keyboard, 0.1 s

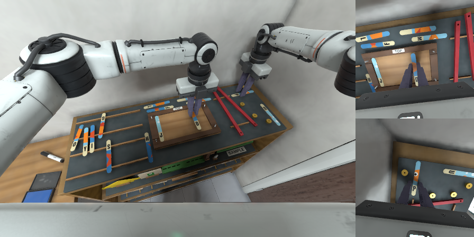R 313 457 493, 0 100 0, 28 0 -96, 26. L 63 432 342, 0 100 0, 96 0 27, 14. Base. Head 0 54. Camera 487, 0 81 58, 100 0 0

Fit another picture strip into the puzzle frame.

R> f1 L> x14
